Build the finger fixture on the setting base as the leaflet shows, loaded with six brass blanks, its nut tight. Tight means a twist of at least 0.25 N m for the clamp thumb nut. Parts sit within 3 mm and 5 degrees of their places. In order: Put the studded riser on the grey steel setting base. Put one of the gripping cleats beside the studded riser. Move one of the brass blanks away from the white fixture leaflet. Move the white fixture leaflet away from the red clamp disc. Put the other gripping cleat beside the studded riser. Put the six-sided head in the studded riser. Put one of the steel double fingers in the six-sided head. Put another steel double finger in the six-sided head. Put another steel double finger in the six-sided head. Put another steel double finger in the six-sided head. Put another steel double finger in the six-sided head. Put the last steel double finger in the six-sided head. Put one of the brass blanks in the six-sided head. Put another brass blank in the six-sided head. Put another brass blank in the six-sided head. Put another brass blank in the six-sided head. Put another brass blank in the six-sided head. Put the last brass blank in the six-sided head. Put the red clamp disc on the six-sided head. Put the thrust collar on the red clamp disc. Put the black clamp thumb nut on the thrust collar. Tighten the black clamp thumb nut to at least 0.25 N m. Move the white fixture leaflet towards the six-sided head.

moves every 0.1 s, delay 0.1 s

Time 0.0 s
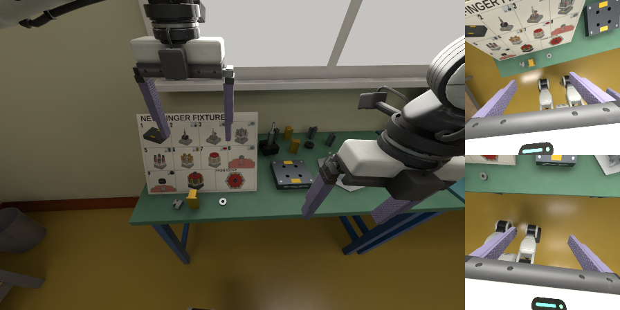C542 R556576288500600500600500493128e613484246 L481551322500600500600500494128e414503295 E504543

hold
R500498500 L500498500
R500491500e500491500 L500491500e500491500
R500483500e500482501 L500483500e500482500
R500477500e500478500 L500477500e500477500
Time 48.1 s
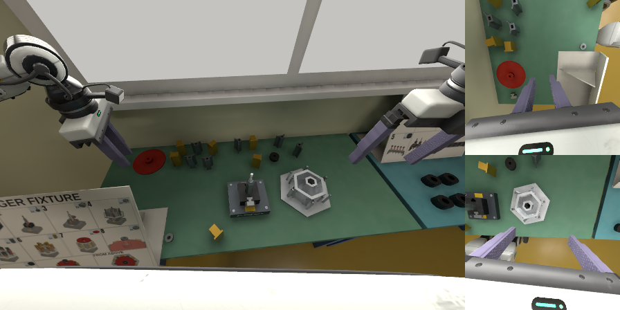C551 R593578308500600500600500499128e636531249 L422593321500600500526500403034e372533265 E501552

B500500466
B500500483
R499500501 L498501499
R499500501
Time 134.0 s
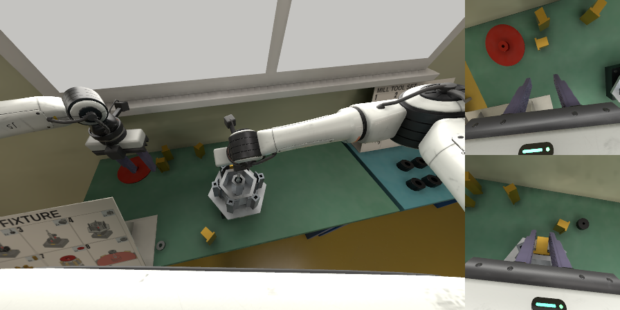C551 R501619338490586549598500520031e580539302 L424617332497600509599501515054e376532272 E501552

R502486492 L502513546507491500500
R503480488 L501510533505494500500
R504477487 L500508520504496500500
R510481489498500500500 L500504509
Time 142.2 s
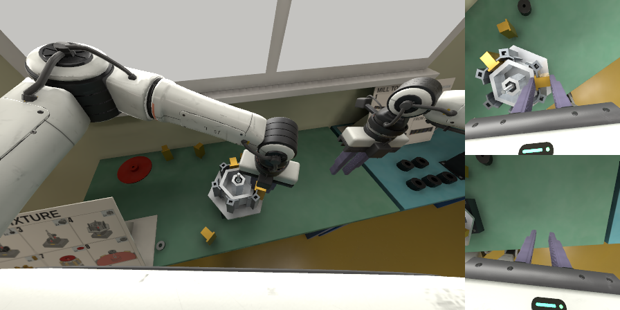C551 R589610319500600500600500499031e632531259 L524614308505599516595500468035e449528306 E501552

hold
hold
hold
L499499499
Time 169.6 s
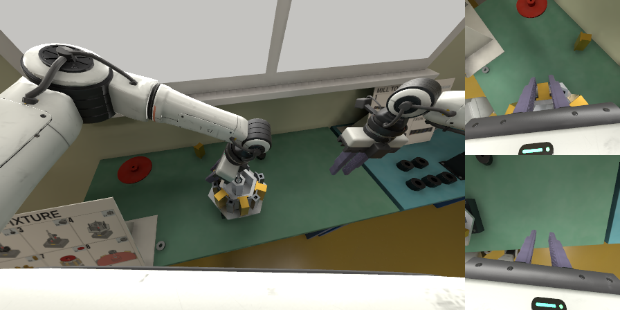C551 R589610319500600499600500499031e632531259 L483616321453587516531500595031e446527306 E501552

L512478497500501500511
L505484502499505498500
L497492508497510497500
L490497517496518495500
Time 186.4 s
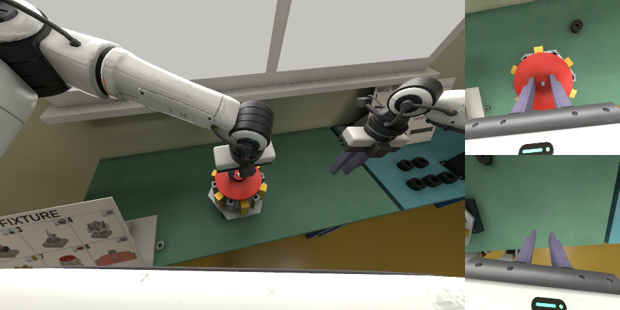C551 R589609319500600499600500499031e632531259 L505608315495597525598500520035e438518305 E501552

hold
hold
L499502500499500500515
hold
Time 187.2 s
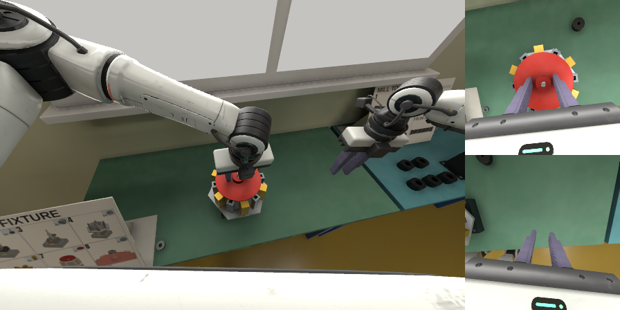C551 R589609319500600499600500499031e632531259 L505609315495597524598500520050e438518305 E501552

L501484496
L501479494
L499478492499501501496
L491486488497505503500
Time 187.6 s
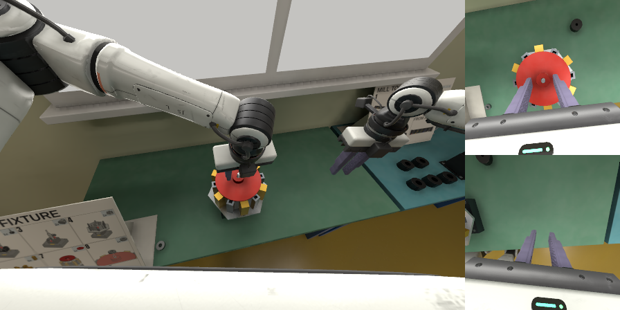C551 R589609319500600499600500499031e632531259 L505602313495597524598500519050e437514304 E501552

L483497483494509505500
L470507477490514507500
L461512473487518508500
L456516473485520509500
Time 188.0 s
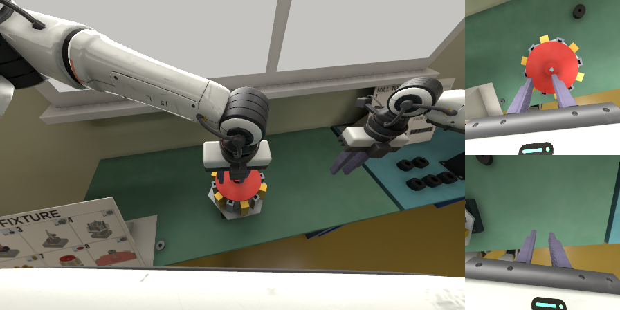C551 R589609319500600499600500499031e632531259 L495601304490598515600510502046e428515303 E501552

L455519474484520509500e475509497
L457523475484519508500e477512497
L458525476484519507500
L458528477483519506500
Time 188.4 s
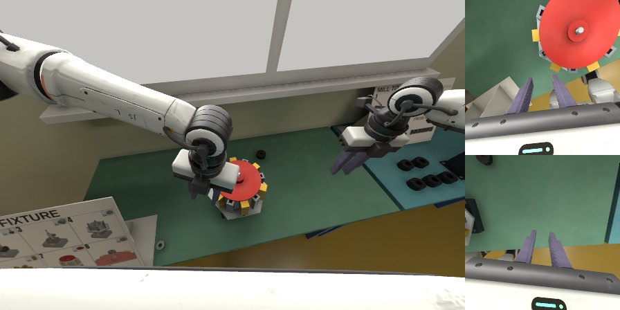C551 R589609319500600499600500499031e632531259 L476610293480598496593518469046e418521302 E501552

L458530478482519506500
L458532478482520505500
L458532478482519504500
L462531479483516502500
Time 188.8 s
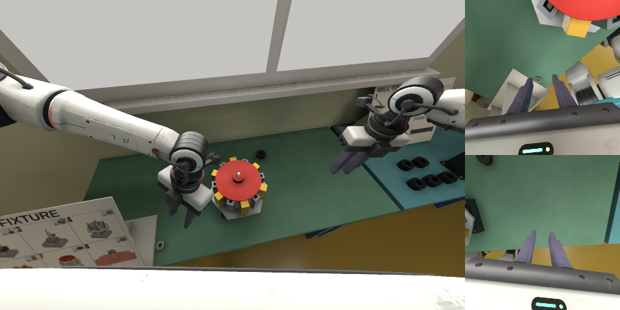C551 R589609319500600500600500499031e632531259 L457624283469592477578511439046e409532300 E501552

L468528482486513501500e491516496
L477522487492509501500e495513497
L487515492496505501500e496510498
L494508496e498505499
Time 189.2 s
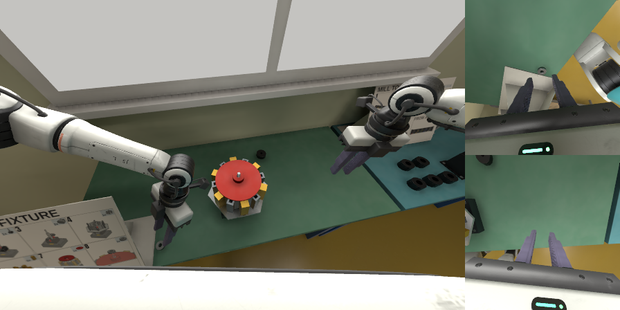C551 R589609319500600500600500499031e632531259 L445635276462586467566500425046e406538298 E501552

hold
hold
hold
L498506499
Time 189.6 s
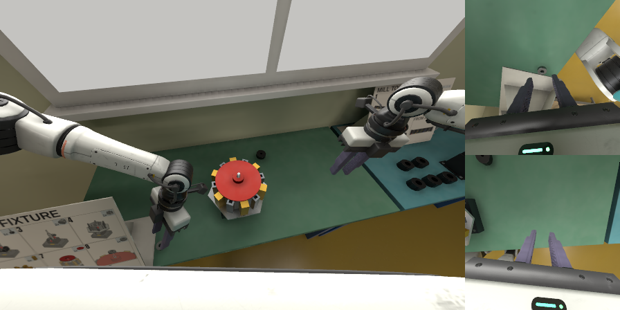C551 R589609319500600499600500499031e632531259 L444636275462586467566500425046e406539298 E501552

L496513497500499499500
L493520493
L490523491
L491520492e495515495
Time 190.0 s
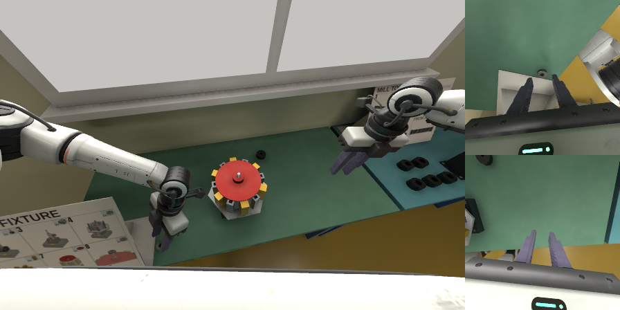C551 R589609319500600499600500499031e632531259 L441644272463586466566499425046e405543297 E501552

L494515495501500500460e492516493
L497508498501500500460e494510495
L499502499500500500460e497503498
hold
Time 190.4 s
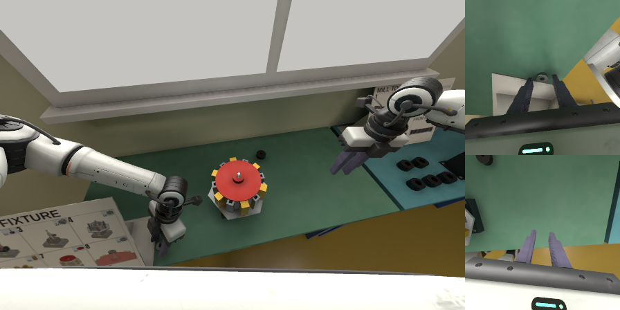C551 R589609319500600500600500499031e632531259 L439649271463587467566500425046e402548295 E501552

hold
L500500500500500500468
L500499501
L502493502
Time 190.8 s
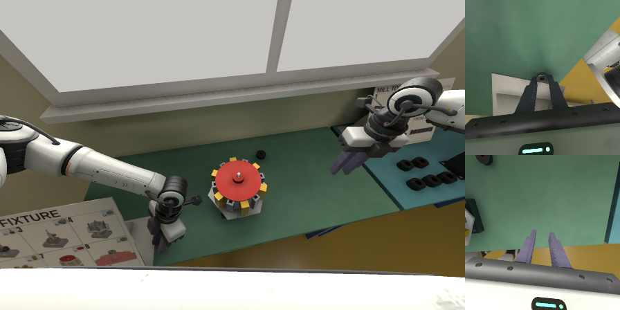C551 R589609319500600499600500499031e632531259 L439648271463587467566500425027e402548295 E501552

L506484504501499500500
L515475509501495500500
L524468516501492499500
L533464522501489499500
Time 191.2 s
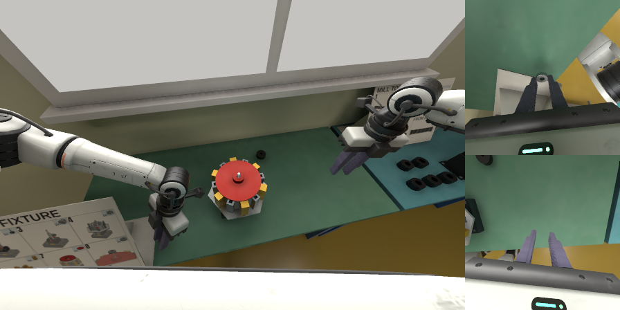C551 R589609319500600499600500499031e632531259 L446638275466588466571500430027e403543296 E501552

L539462525501486499500
L541462526500485499500
L541463527500485499500
Re500500500 L542464527500485500500e524484510
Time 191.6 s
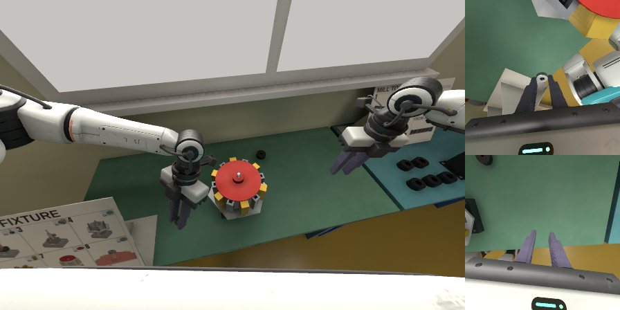C551 R589609319500600499600500499031e632531259 L463621287475588460585500447027e411536300 E501552

L542465527500485500500e525482509
L541467525500485500500
L541469525500485500500
L542471526499485500500
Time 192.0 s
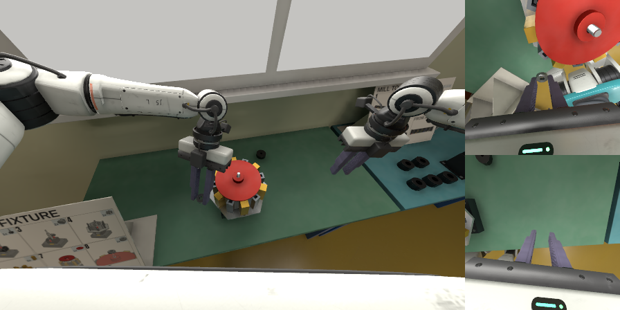C551 R589609319500600499600500499031e632531259 L482606298485588455595500468027e423529304 E501552

L544474526499485499500
L543479525499486499500
L539485522499488500500
L529494516499491501500
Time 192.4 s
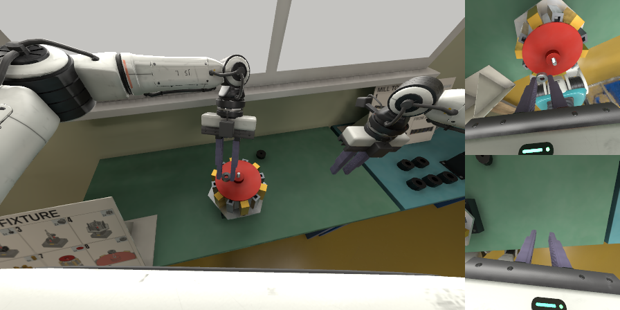C551 R589609319500600500600500499031e632531259 L500596309495587450599499489027e439528306 E501552

L518502510500495500500
L508503505
L502501502501499500500
hold
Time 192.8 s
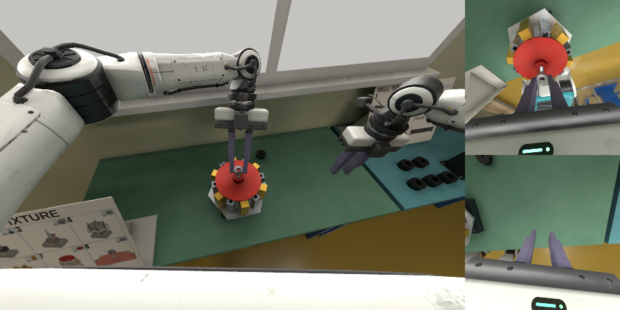C551 R589609319500600499600500499031e632531259 L506596312497587450600500494027e444529306 E501552

L500501500500500500500
hold
hold
L500504499
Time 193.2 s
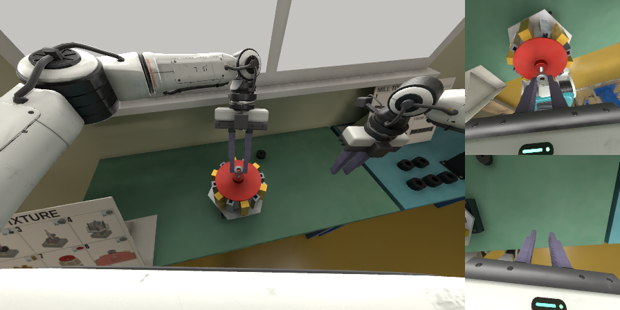C551 R589609319500600499600500499031e632531259 L506597312497587450600500494027e444530306 E501552

L500508498
L500509499
L500508500
L500509500
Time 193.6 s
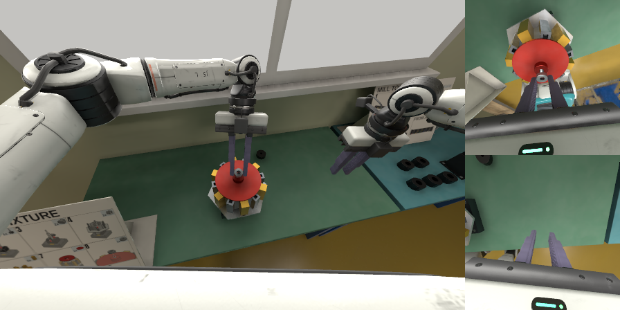C551 R589609319500600499600500499031e632531259 L506600312497587450600500494027e444531306 E501552

L500511500e502502500
L499509500
L500506500
L500504500
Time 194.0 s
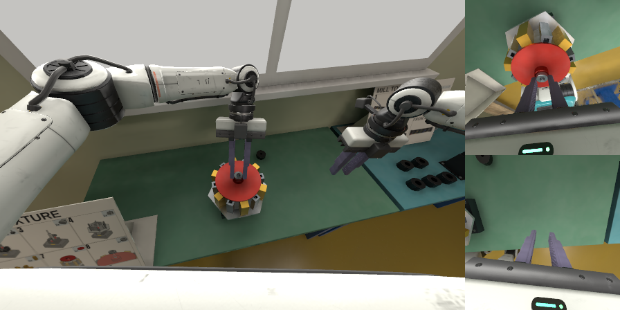C551 R589610319500600499600500499031e632531259 L506604312497587450600500494027e444533306 E501552

hold
hold
L500500500
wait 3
L500500500500500500515
hold
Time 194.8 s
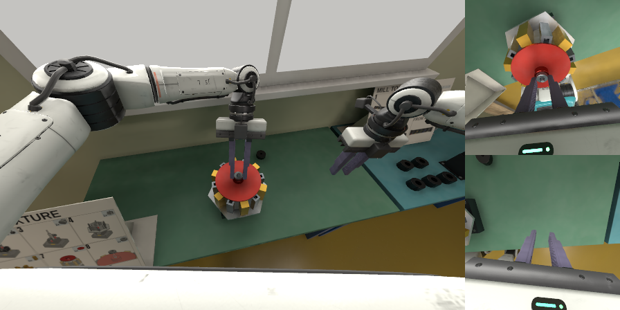C551 R589610319500600499600500499031e632531259 L506604312497587450600500494027e445533306 E501552

hold
hold
hold
hold
R498501502500500500531
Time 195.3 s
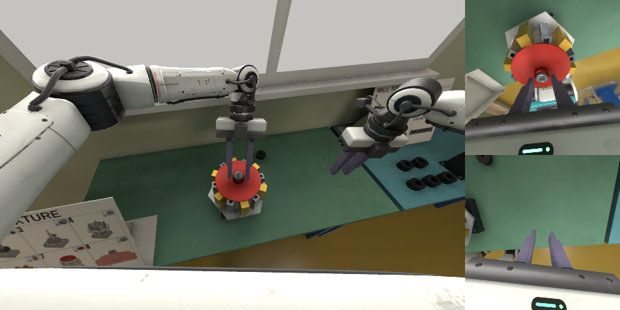C551 R589610319500600499600500499031e632531259 L506604312497587450600500494042e445533306 E501552

R492504507500501500500
R484507514500502500500
R473512524500504500500
R464516532500505500500 L500498502
